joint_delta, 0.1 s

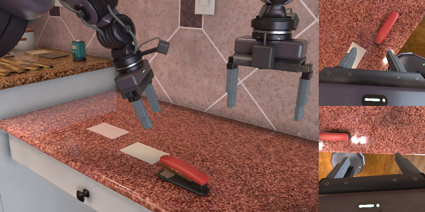R joints -28 127 20 96 -72 31 116, 466 -431 237, 0 0 -100, 0 -100 0, 110. L joints 118 -9 -123 85 -39 14 120, 502 -161 155, 24 -28 -93, -93 -33 -14, 72. Torso joints 694. Camera -119 -594 429, 79 52 -32, 55 -83 1

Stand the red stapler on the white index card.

R499499500500501499501500 L465489503485517469410500 T501
